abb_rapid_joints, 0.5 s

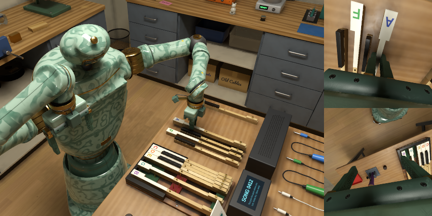R joints 142 54 -75 122 -104 147 -158, 346 -224 1105, 0 0 -100, 0 100 0, 110. L joints 117 64 -104 126 121 -99 102, 447 272 840, 1 -1 -100, -18 98 -1, 11. Torso joints 182. Base. Camera 903 -477 1707, -49 57 -66, 77 64 -1
T_ROB_R: MoveAbsJ [142.4,53.8,-75.2,122.3,-104.5,146.8,-158.4], vmax, fine, tool0;
T_ROB_R: g_MoveTo 110.0;
T_ROB_L: MoveAbsJ [117.0,64.0,-104.4,125.7,121.5,-99.4,101.8], vmax, fine, tool0;
T_ROB_L: g_MoveTo 11.3;
Set_torso [181.8];
Set_base [0.0,0.0,0.0];

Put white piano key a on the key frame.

T_ROB_L: MoveAbsJ [128.2,51.1,-101.7,125.7,136.8,-104.0,115.8], vmax, fine, tool0;
T_ROB_L: g_MoveTo 0.3;
